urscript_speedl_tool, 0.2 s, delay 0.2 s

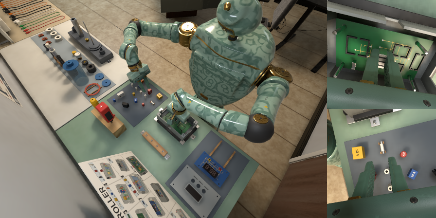R -96 645 513, 31 90 -31, -70 0 -71, 24. L 74 721 352, 0 100 0, -72 0 70, 11. Base. Camera 1616, 0 86 51, 100 0 0

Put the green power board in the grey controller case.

speedl(in_tool([0.000, 0.000, 0.000, 0.00, 0.00, 0.00]), a=5) # right
rq_move(199) # right
speedl(in_tool([-0.001, 0.000, -0.004, 0.00, 0.00, 0.00]), a=5) # left
rq_move(204) # left
set_base([0.000, 0.000, 0.00])
